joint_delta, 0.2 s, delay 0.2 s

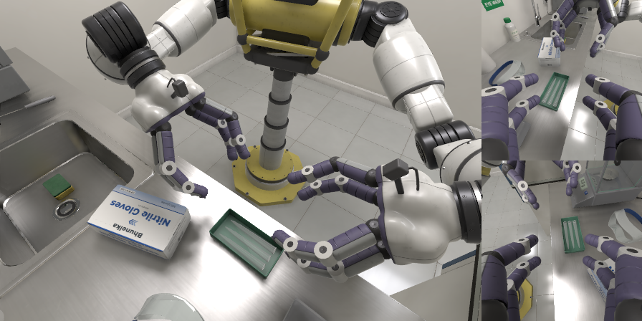R joints 76 15 -47 81 82 -83 78, 831 63 167, 17 68 -72, 95 -32 -7, 108, tips 29 -67 235, 29 66 235, -29 66 235, -29 -66 235. L joints 67 31 -25 69 -82 97 -142, 868 266 172, 8 -83 -55, -100 -9 0, 109, tips 29 67 235, 29 -67 235, -29 -67 235, -29 67 235. Torso joints 544. Camera 1114 249 598, -59 -26 -77, -41 91 0

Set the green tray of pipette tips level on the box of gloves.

R547420441373432503480501t500500500i500500500m500500500r500500500 L579432434315460542362501t500501500i500500500m500500500r500500500
